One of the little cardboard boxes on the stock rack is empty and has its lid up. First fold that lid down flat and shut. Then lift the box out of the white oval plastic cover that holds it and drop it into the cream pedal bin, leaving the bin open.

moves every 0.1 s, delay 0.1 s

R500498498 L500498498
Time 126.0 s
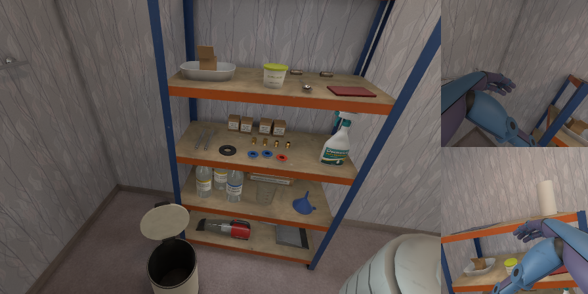C534 R572487362428538559543458580116t515473639i523611642m506611642r489611637e682556265 L381499378567534566567513427116t515527639i523389642m506389642r489389637e341588260

R497499502t500503501i500496500m500496500r500496500
R494500508499499502500t500506502i500493500m500493500r500493500
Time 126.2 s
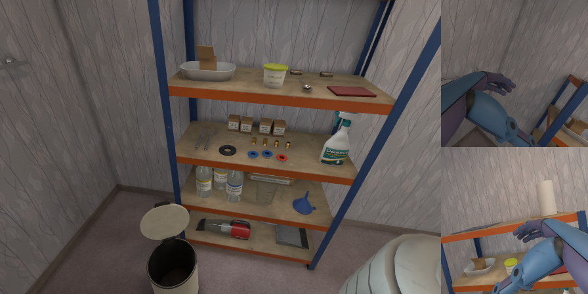C534 R572487362428538559543458580116t515473639i523611642m506611642r489611637e682556265 L381499378567534566567512427116t515527639i523389642m506389642r489389637e341588260

R490501515499498503500t500509502i500495500m500495500r500495500
R486502522498497504500i500495500m500495500r500495500
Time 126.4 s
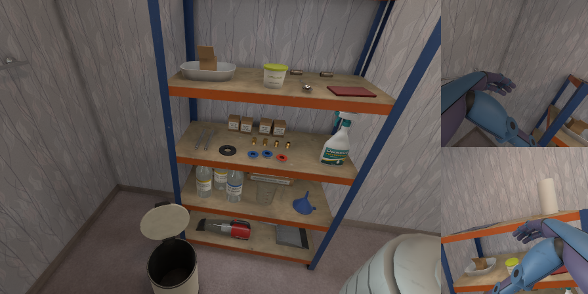C534 R570487365427537558543459580113t515478640i523605642m506606642r489606637e682556267 L381499378567534566567512427116t515527639i523389642m506389642r489389637e341588260

R481504531497497505500t500502501i500499500m500499500r500495500 L499499498
R475506538497497506500t500509502i500494501m500496500r500496500
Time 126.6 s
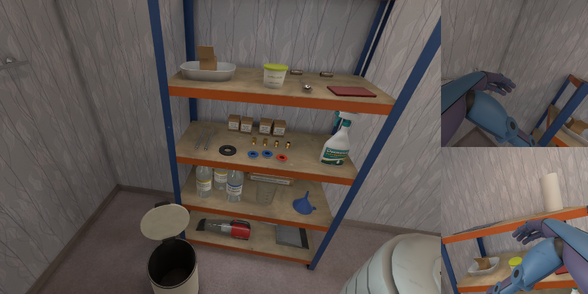C534 R567488370425536555543462582106t515482641i523603642m506603642r490604637e682554272 L381499378567534566567512426116t515527639i523389642m506389642r489389637e341588260

R471508542496498506500t500501500i500498500m500498500r500499500e494490551
R468509542495499506500t500502500m500499500
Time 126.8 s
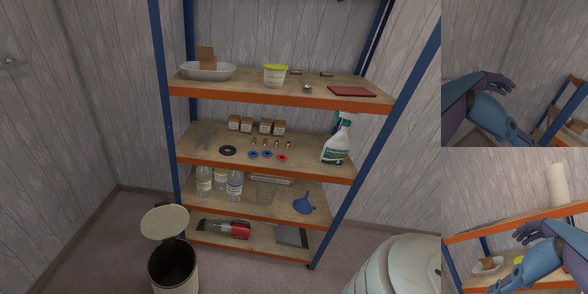C534 R561490379422534553542466584099t515487643i523600643m506602642r490601637e681551280 L381499378567534566567512426116t515527639i523389642m506389642r489389637e341588259

R466510541496500505500t500509501i500494500m500497500
R465511539496502504500t500497499i500500499m500499500
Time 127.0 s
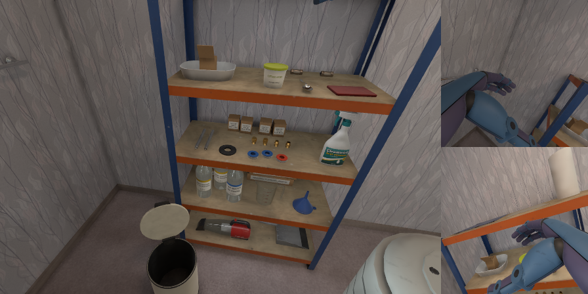C534 R554492388420533551543472586100t515486642i523600642m506601642r490601637e679549292 L381499377567534566567512426116t515527639i523389642m506389642r489389637e341588259

R463512536496503503500i500501500
R462513535495504502500 L500498498
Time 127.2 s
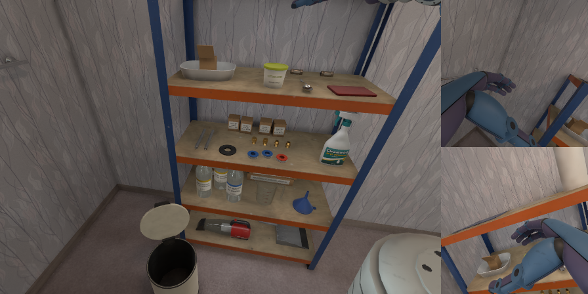C534 R546495397420532551545476586096t515487642i523598642m506600642r490601637e676547304 L381499377567534566567512427116t515527639i523389642m506389642r489389637e341587259

R460515534495506502500
R459516532496507501500
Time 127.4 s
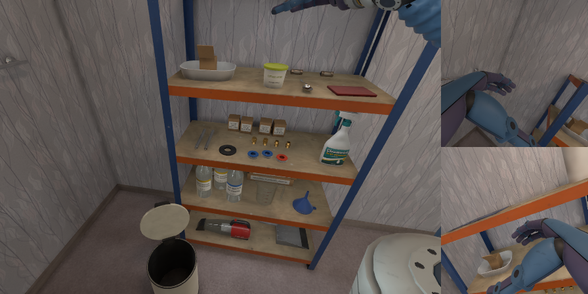C534 R538499405421533552548480585102t515483641i523600642m506600642r490601637e671546318 L381499377567534566567512427116t515527639i523389642m506389642r489389637e341587259

R458516530496508500500r500499500
R457516528496509499500
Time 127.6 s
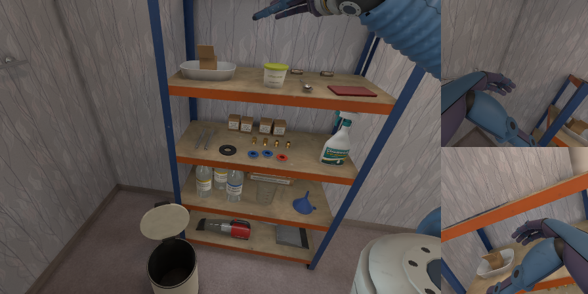C534 R530503412424534555552482583102t515483641i523600642m506600642r490601637e664548333 L381499377567534566567512427116t515527639i523389642m506389642r489389637e341587259

R455517526497510499500e442522573
R455517525497511499500e438519565
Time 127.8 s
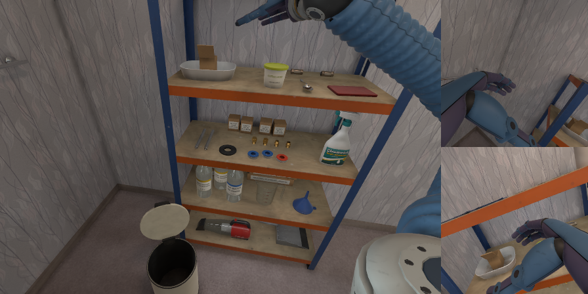C534 R521507419428537559558485580102t515483641i523600642m506600642r490601637e653552349 L381499377567534566567512427116t515527639i523389642m506389642r489389637e341587259

R455517524497512499500e435516558
R454518524496512498500
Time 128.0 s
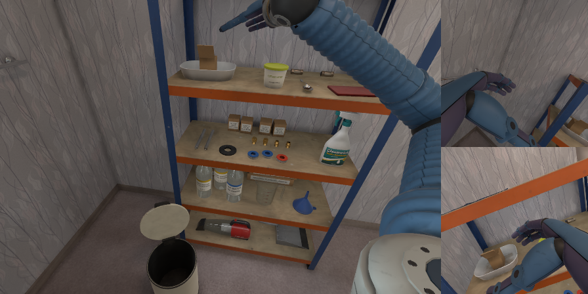C534 R512511425433539563564487576102t515483641i523600642m506600642r490601637e640556363 L382499377567534566567512426116t515527639i523389642m506389642r489389637e341587259

R454519524497512498500
R454519524497512498500
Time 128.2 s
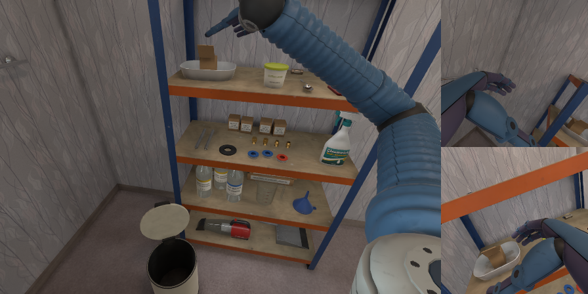C534 R502516431439542568570488570102t515483641i523600642m506600642r490601637e626560374 L382499377567534566567512427116t515527639i523389642m506389642r489389637e341587259

R455519524498511498500e438510531
R456518524499509497500e446506524
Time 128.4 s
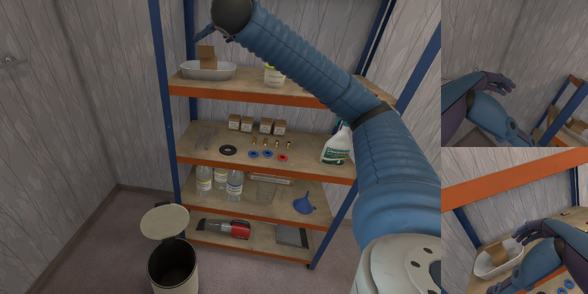C534 R493520436446544572576488564102t515483641i523600642m506600642r490601637e612563383 L382499377567534566567512427116t515527639i523389642m506389642r489389637e341587259

R462515522500506497500e457505517
R469512520
